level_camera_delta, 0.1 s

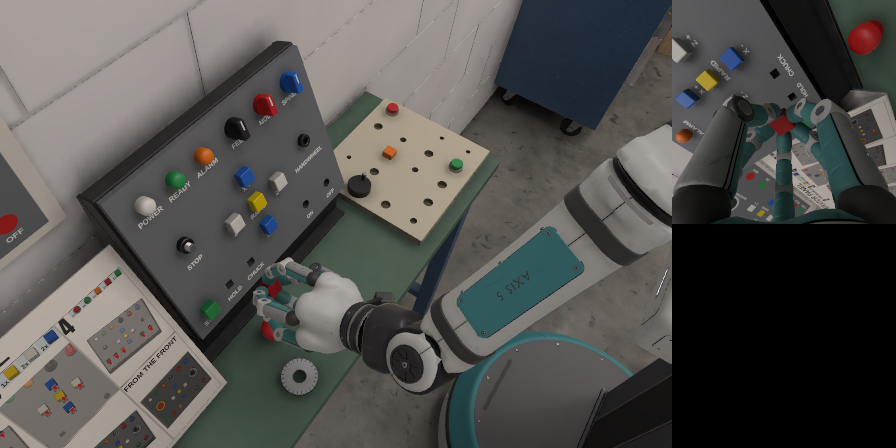R -62 674 343, -71 46 52, -59 1 -81, 18, tips 0 -19 146, 16 -5 146, 9 13 145, -9 13 145, -16 -6 145. Base. Camera 831, 3 83 56, 100 -4 0

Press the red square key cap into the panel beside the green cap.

R473524504505500508485t500516491i481504489m494485491r507484489l519504488
